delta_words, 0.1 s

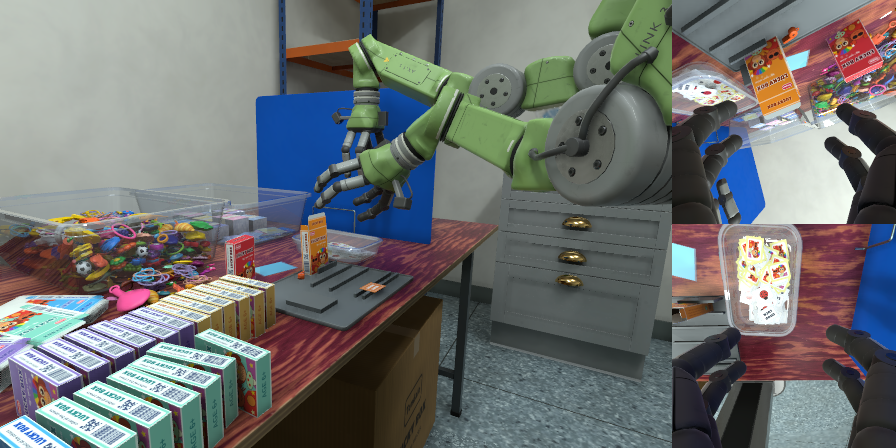R 68 69 962, 0 100 0, 52 1 85, 78, tips 18 -47 147, 18 47 147, -18 47 147, -18 -47 146. L 13 113 758, -65 59 48, -74 -33 -59, 91, tips 19 56 147, 18 -51 147, -18 -50 147, -18 50 147. Base. Camera 269, 0 20 98, 100 -1 0

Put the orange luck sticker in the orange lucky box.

R right 0 open 1t500500500i500500500m500500500r500500500 L right 21 down 14 near 20 tipnear 16 cw 9 tipright 5 close 16t500492500i500511500m500512500r500488500 B500500500
